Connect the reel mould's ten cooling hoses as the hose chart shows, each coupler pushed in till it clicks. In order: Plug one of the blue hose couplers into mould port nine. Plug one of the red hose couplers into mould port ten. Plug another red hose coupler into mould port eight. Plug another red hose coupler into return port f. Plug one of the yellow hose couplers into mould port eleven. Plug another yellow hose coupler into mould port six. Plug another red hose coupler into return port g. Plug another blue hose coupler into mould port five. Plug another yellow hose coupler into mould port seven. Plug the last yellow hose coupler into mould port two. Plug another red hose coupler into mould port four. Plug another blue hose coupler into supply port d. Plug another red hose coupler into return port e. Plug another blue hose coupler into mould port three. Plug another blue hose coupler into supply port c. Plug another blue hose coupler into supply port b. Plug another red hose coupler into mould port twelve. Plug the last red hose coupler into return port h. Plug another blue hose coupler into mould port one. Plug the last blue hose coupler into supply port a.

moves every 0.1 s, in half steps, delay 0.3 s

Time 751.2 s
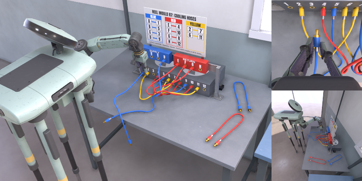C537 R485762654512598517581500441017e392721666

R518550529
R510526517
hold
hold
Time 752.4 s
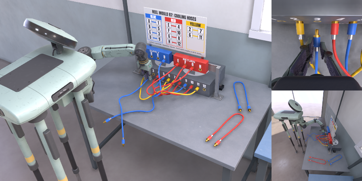C537 R490785667512598517581500441017e393733668

hold
hold
hold
hold
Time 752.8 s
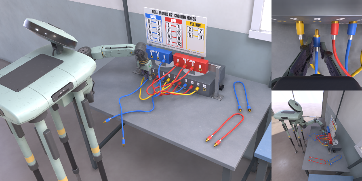C537 R490785667512598517581500441017e393733668

hold
hold
R508500507
R515500517502500499500
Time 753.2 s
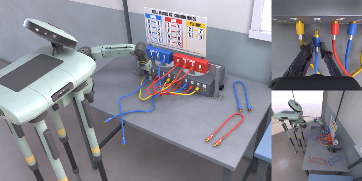C537 R490785667512598517581500441017e393733668

R516500519
R513498518
R513498518503502496500
R515500522
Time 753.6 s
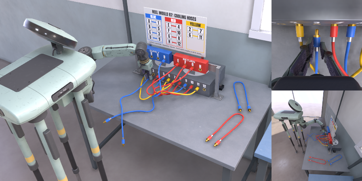C537 R491785669512598517581500441017e394734668

R518500524505500496500
R519500526506500495500e511492499
R519500526e506492499
Re500500500
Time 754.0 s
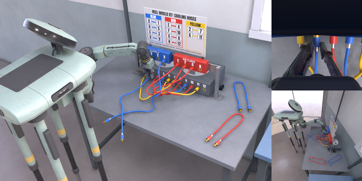C537 R494785672513598518581500441017e396734669

hold
hold
hold
hold
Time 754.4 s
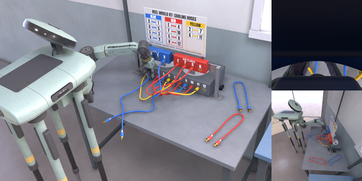C537 R495785674513598518581500441017e397733668

hold
hold
hold
hold
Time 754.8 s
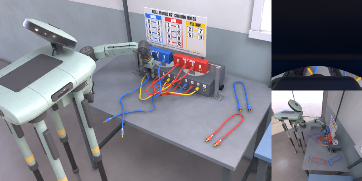C537 R495785674513598518581500441017e397734669

R506500508503500496500
R503500501499500498514
R502500499
R502500499500500500500
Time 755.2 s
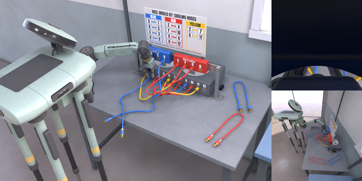C537 R495785674513598518581500441017e397734669

hold
hold
hold
R498498501
